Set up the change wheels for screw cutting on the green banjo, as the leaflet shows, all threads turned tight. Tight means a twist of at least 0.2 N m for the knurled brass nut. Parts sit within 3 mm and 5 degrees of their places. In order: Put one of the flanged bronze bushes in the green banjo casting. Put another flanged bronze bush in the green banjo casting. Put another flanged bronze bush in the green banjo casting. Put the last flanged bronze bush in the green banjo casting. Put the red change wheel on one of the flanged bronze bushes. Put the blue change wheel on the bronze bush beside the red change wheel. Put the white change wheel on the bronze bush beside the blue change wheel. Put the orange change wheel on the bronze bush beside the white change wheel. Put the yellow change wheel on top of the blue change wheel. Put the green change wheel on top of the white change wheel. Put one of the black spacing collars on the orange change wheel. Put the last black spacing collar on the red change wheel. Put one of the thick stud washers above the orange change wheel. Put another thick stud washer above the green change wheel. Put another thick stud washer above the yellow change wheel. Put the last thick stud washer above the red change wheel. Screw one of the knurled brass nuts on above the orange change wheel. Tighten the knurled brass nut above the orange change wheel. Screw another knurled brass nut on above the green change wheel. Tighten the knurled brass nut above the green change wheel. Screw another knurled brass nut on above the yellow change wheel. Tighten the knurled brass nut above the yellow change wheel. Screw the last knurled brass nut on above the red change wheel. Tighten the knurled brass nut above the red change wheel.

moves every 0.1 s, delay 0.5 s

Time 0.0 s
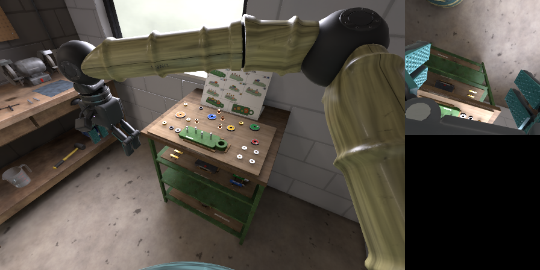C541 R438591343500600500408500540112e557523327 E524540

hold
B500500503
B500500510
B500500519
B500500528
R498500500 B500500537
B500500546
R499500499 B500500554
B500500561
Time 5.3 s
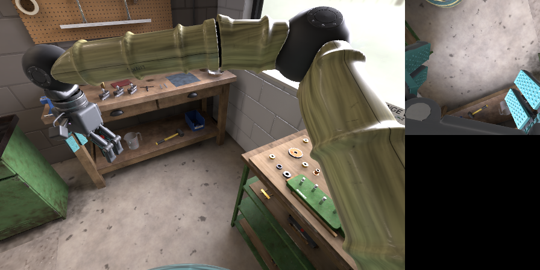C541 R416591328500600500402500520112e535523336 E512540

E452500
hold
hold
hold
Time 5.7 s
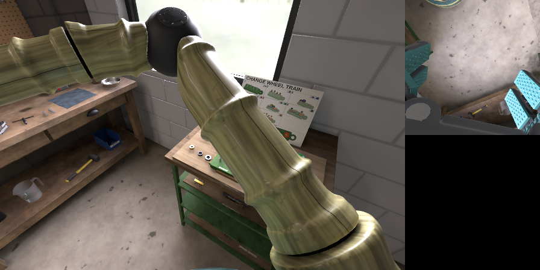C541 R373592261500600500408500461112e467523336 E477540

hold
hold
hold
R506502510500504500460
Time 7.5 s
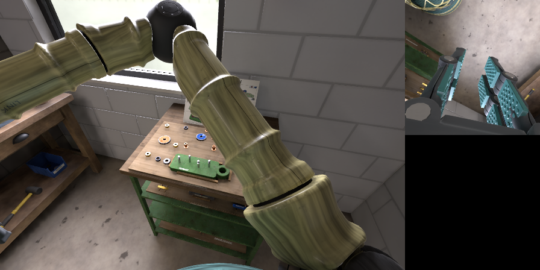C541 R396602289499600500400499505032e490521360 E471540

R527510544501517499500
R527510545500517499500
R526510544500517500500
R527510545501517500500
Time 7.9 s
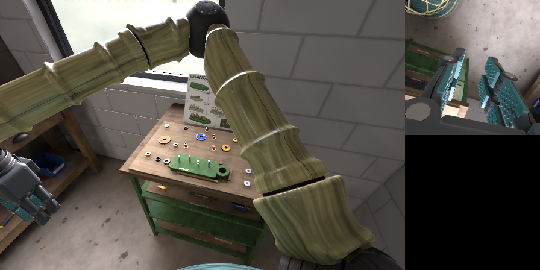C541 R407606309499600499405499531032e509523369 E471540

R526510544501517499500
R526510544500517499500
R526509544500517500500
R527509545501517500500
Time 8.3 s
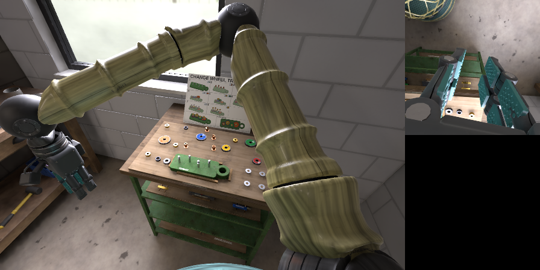C541 R419611329499600499416500555032e527525375 E471540

R527510544501517500500
R526510544500517500500
R526510544500517499500
R527510545501517499500
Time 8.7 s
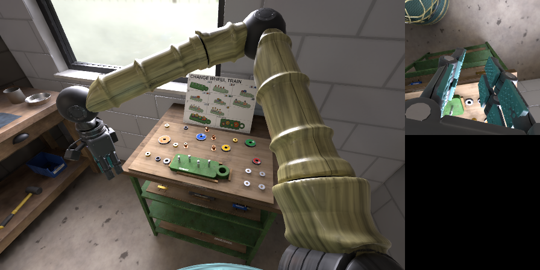C541 R431615349499600499434500575032e544527377 E471540

R527510544501517500500e528511500
R526509544501517500500e527512500
R526510545501517500500
R526510544500517499500
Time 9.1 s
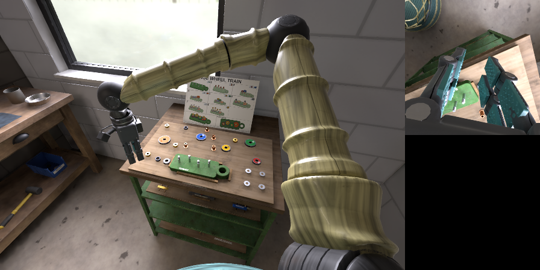C541 R443620369499600499456500590032e559531378 E471540

R526510543500517499500
R527510544501517500500
R527510544501517500500
R526510544501517500500
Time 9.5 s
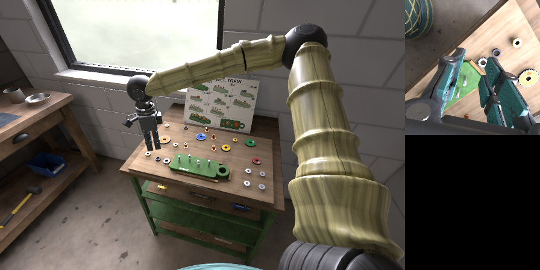C541 R455624389499600500481500598032e571536378 E471540

R525510543501516499500
R522508537500513499500
R517506528500508500500
R509503516501504500500
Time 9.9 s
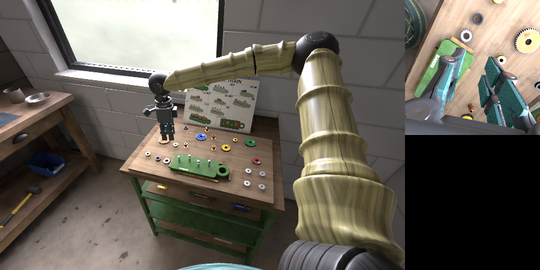C541 R466628406499600500504500600032e579540378 E471540

hold
hold
hold
hold
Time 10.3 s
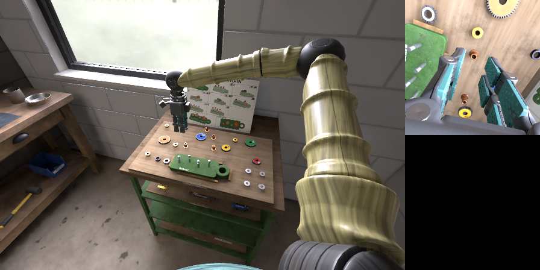C541 R477633425500600499526501597032e583543378 E471540

hold
R500509496
R500520493e501510503
R500531491e500514504
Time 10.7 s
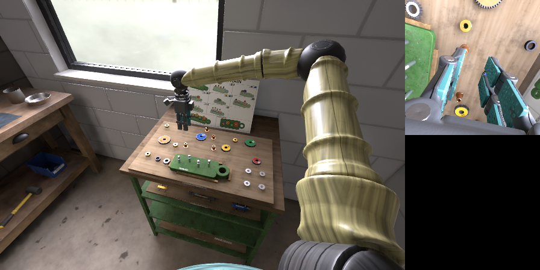C541 R478633426500600500527500596032e583543378 E471540

R500536491e499514504
R500535492
R500529494
R500516497
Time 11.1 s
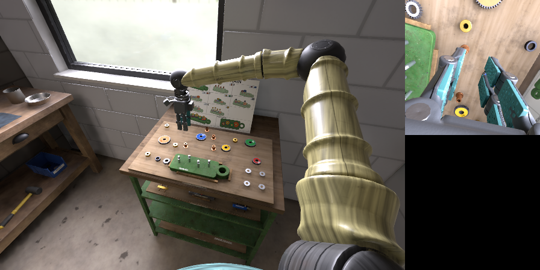C541 R478638425500600500527500596032e583545378 E471540

R500505499
hold
hold
hold
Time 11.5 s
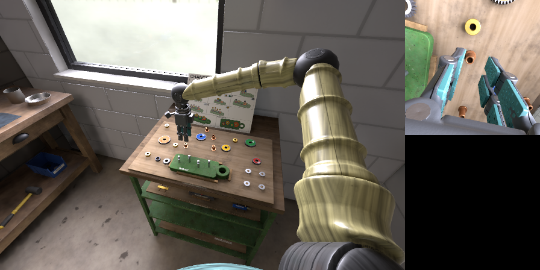C541 R478653422500600500527500596032e582551380 E471540

R499499500
R499498500
hold
hold
hold
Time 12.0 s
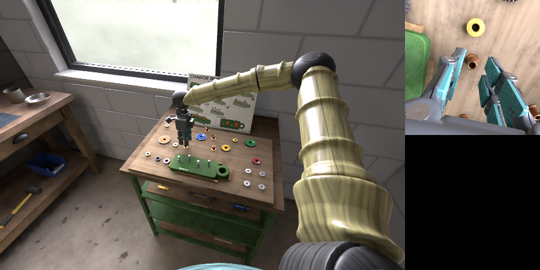C541 R478654422500600500527500596032e582552380 E471540

R499507499
R500514499
R500516499
R500513499
R500507499
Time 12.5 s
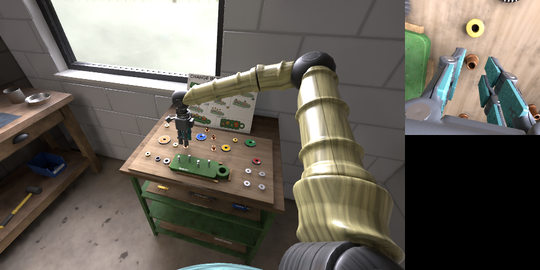C541 R478654422500600500527500596032e582551380 E471540

hold
hold
R500500499500500500468
hold
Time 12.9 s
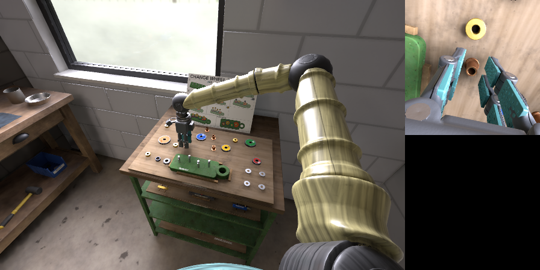C541 R478660421500600500527500596032e580554381 E471540

hold
R499499500
R499497500
R499489500
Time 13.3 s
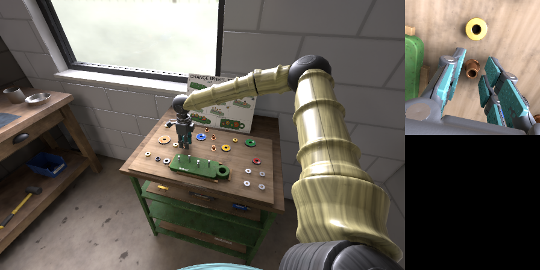C541 R478660421500600500527500596018e580554381 E471540

R500478499
R502466497
R505460493
R510463485
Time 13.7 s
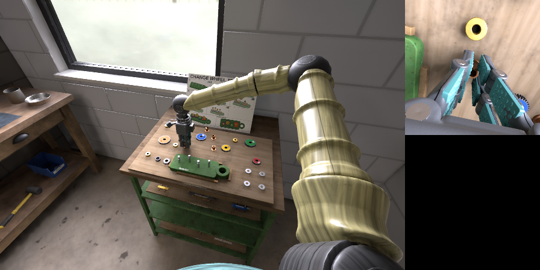C541 R478660421500600500527500596010e580554381 E471540

R517471476
R525484467e534497486
R531493459e539503484
R533499456e541505482
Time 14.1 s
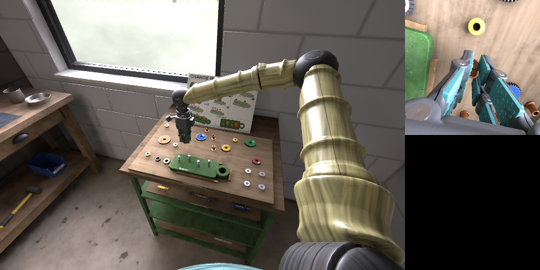C541 R480645419500600500527500596010e584548379 E471540

R533500455e542506480
R532501457e540510480
R529501461
R523505469
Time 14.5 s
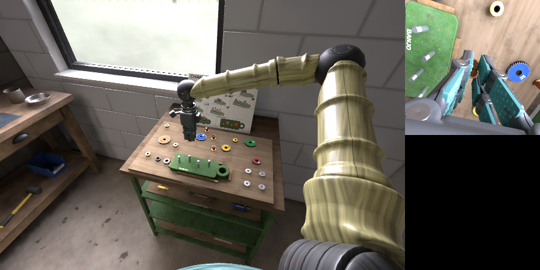C541 R489639407500600501527499596010e599546372 E471540

R515508479
R507506489
hold
R500500499
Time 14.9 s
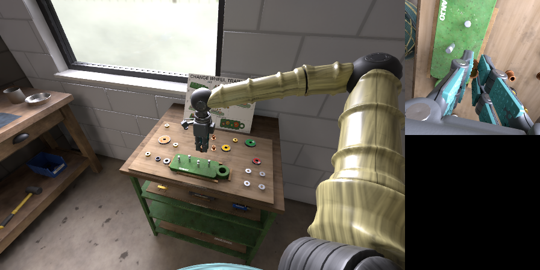C541 R504639387499600501527500596010e617550363 E471540

hold
hold
hold
R500504500
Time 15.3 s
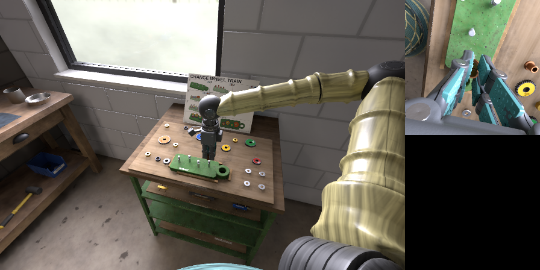C541 R508641383500600500527500596010e621552361 E471540

R500508500
R500508500
R500507500
R500509500
R500513500
R500517500
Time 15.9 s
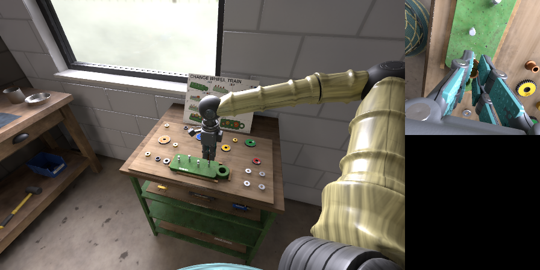C541 R508643383500600500527500596010e621552361 E471540

R499519500
R499517499
R500513499
R500506500
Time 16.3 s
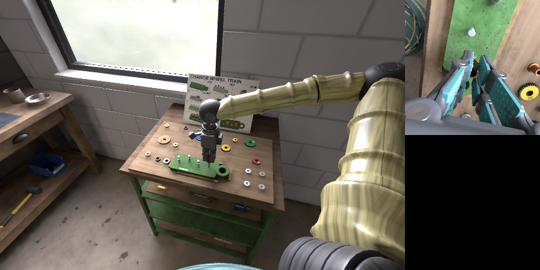C541 R508647383500600500527500596010e620553362 E471540

hold
hold
R500501500500500500521
hold
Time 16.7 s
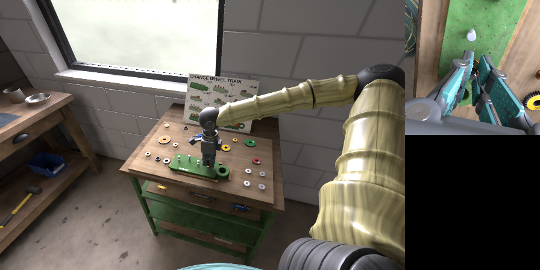C541 R508655383500600500527500596010e619555364 E471540

hold
R499500499
R499493499
R499481499
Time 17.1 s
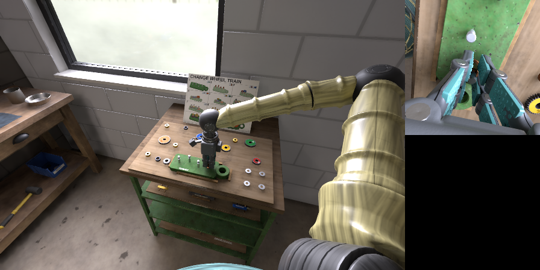C541 R508655383500600500527500596010e619555364 E471540

R500471502
R501468507e507495494
R504475517
R506487530
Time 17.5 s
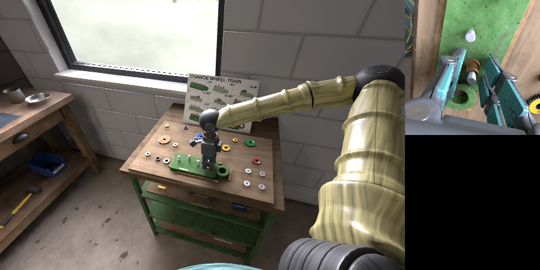C541 R508654383500600500527500596031e619555363 E471540

R508495542
R510499549
R510506549
R509515543
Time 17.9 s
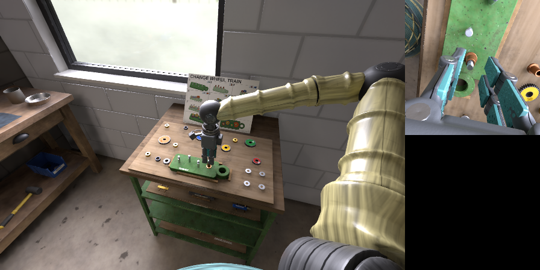C541 R509642387500600500527500596031e622553361 E471540

R506523532
R504529518
R502525508
R500512502
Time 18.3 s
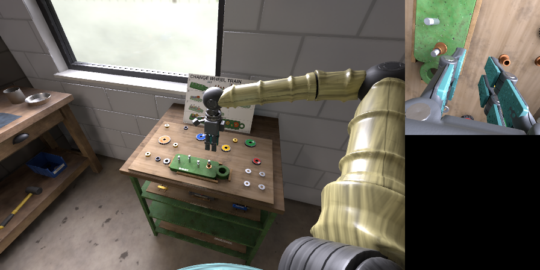C541 R513642407500600499527501596031e620553362 E471540

hold
hold
hold
R500507499
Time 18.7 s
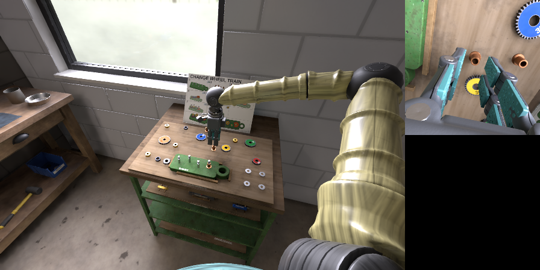C541 R515653417500600499527501596031e616555365 E471540

R499515499
R499516499e498509503
R499513499e499507502
R500507499
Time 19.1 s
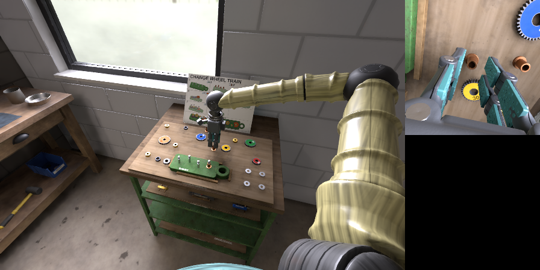C541 R515654417500600500527500596031e616555366 E471540

hold
hold
R499499499500500500468
hold
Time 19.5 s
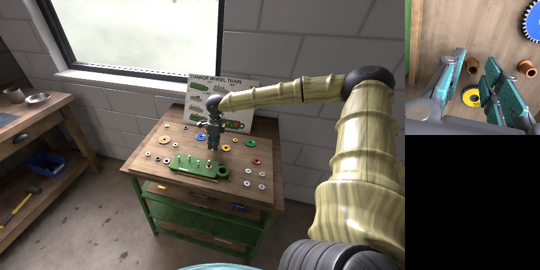C541 R515660417500600500527500596031e615558367 E471540

hold
hold
R500498500
R500491500
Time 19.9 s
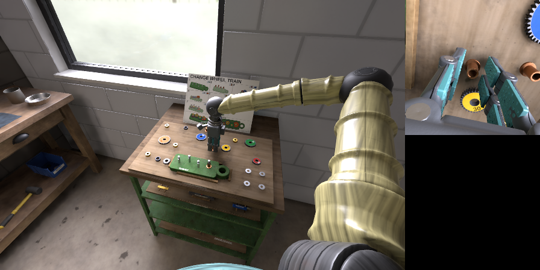C541 R515660417500600500527500596031e615558367 E471540

R499481499
R499471498
R497464496
R494465489
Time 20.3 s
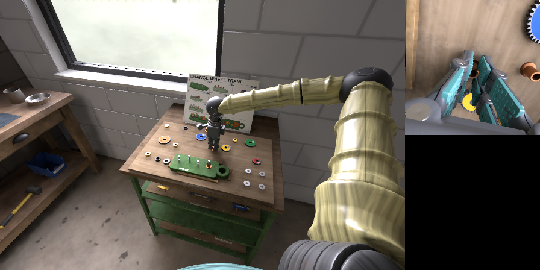C541 R515660416500600500527500596011e615558367 E471540

R489470481500500499500
R484481472
R479490464
R477495459
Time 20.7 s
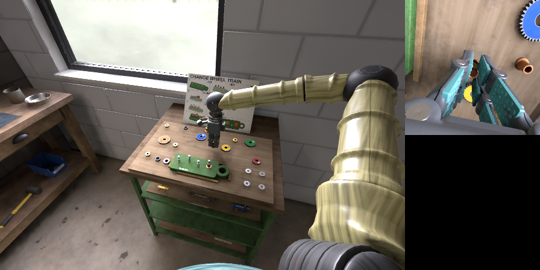C541 R514649416499600500527500596011e617554365 E471540

R477498458e490496505
R477500459e489497506
R479502463
R485507473
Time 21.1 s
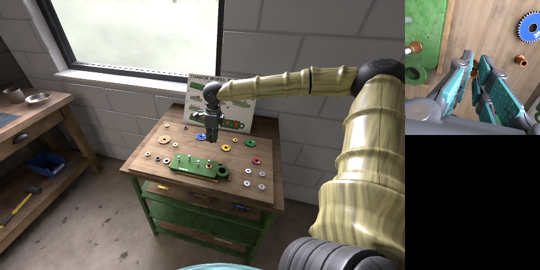C541 R509640406500600501527499596011e616550364 E471540

R490510482
R495507492
hold
R500500499
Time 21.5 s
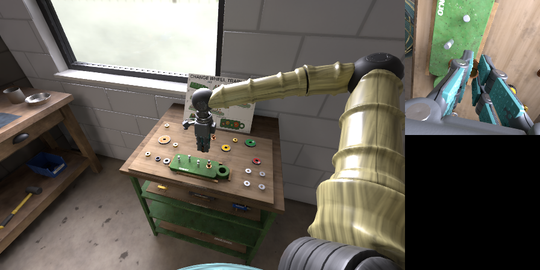C541 R499639389501600501527499596011e611547366 E471540

hold
hold
hold
R500503500
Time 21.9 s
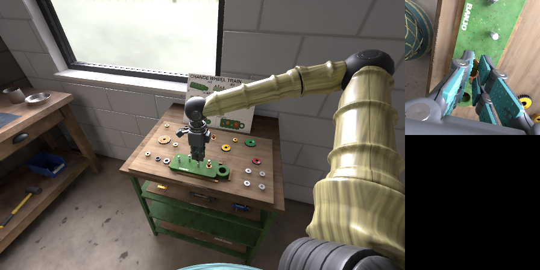C541 R496642382500600500527500596011e609547368 E471540

R500507500
R499510500
R499511500
R499516500
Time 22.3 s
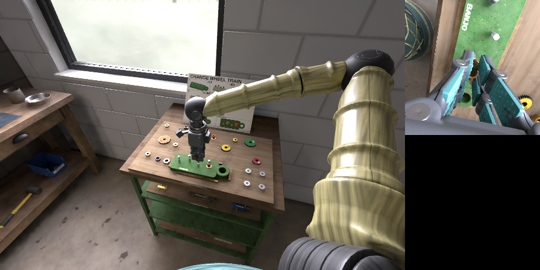C541 R496642382500600500527500596011e609547368 E471540

R500520500
R500519500
R500515500
R500508499
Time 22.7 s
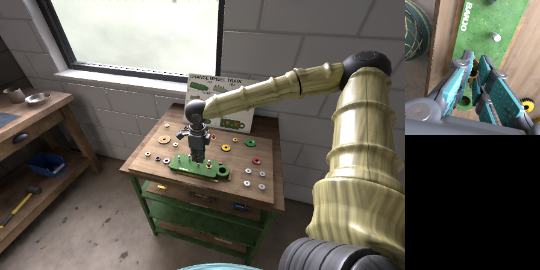C541 R496646382500600500527500596011e608548369 E471540

hold
hold
R500501500500500500521
hold
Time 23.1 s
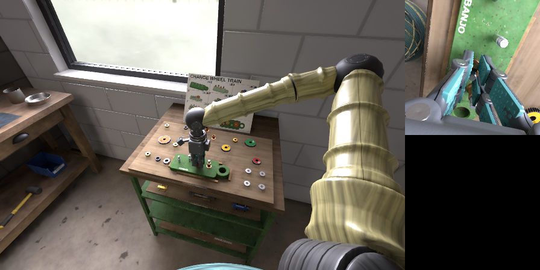C541 R496655382500600500527500596011e606551370 E471540

hold
R499500499
hold
hold
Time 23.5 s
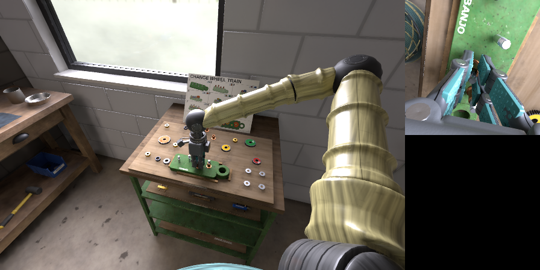C541 R496655382500600500527500596016e606551370 E471540

R500493500
R500481500
R501472502
R502468506e510494493
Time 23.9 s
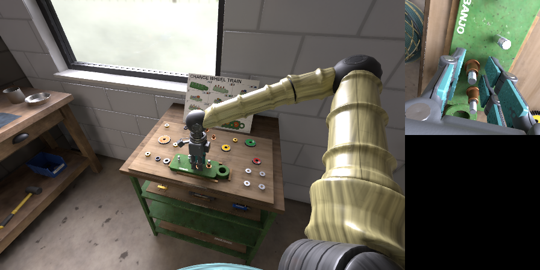C541 R496655382500600500527500596032e606551370 E471540

R505474516
R510486530
R514496541
R517499548
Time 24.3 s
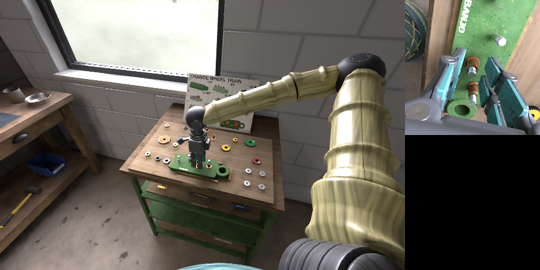C541 R496646383500600500527500596032e608549369 E471540

R518499550
R518499552
R518500552
R518501551
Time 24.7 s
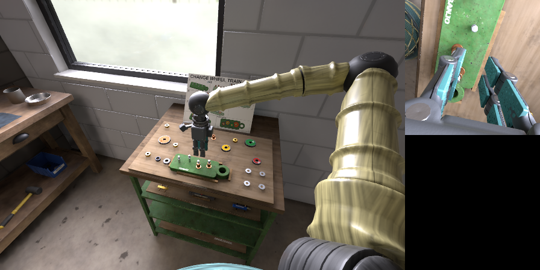C541 R501641397500600500527500596032e612548366 E471540

R517506548
R514514542
R510523531
R505529518e493513507
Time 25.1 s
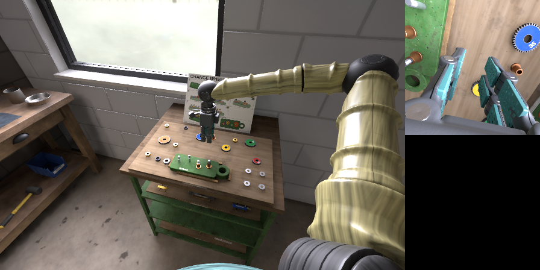C541 R509641421500600500527501596032e612550367 E471540

R503525508
R501513502
R499502499
hold
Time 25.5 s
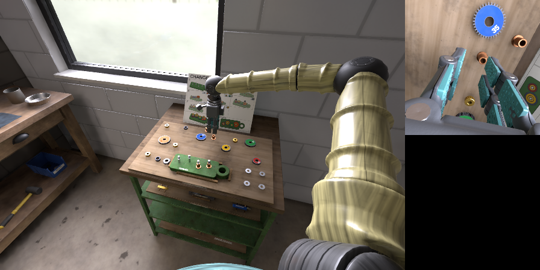C541 R515647436500600499527501596032e608553369 E471540

hold
hold
R499507499
R499514499
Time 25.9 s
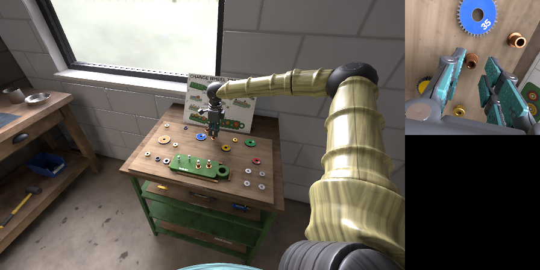C541 R516654438500600500527500596032e607556371 E471540

R499516499
R499512499
R500506499
hold
